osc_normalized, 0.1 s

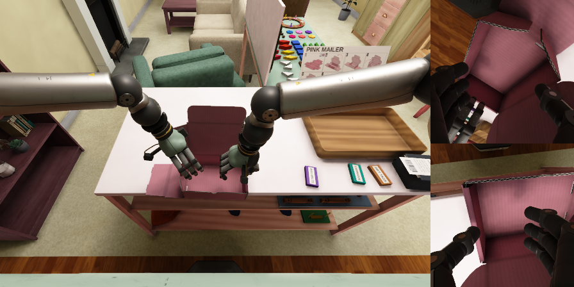R 453 -72 914, 5 13 -99, 3 99 13, 57, tips 0 -38 145, 23 37 147, 0 36 146, -23 36 147. L 478 88 935, -11 -41 -91, 88 38 -28, 86, tips 0 53 145, 23 -51 147, 0 -51 147, -23 -51 147. Base. Head 0 52. Camera 131 0 1483, 62 0 -79, 0 -100 0

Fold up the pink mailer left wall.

[0.005, 0.063, -0.047, -0.048, 0.024, -0.005, 0.09, 0.000, 0.000, 0.000, 0.000, 0.000, 0.000, 0.000, 0.000, 0.000, 0.000, 0.000, 0.000, -0.026, 0.088, -0.016, -0.102, -0.104, -0.077, -0.38, 0.000, 0.000, 0.000, 0.000, 0.000, 0.000, 0.000, 0.000, 0.000, 0.000, 0.000, 0.000, 0.000, 0.000, 0.000, 0.000, 0.000]
